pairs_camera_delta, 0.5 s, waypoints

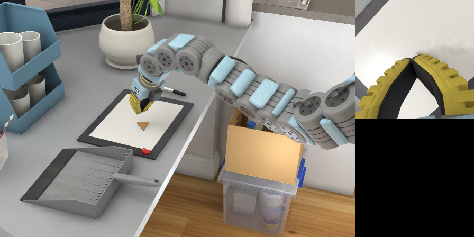R -115 -28 1770, -28 59 76, 78 -32 54, 0. Camera 1826, 2 -84 -54

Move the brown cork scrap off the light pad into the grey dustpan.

position x=-4 y=+12 z=+23 rotation rx=+0.5 ry=-0.2 rz=+0.7 grip=+1
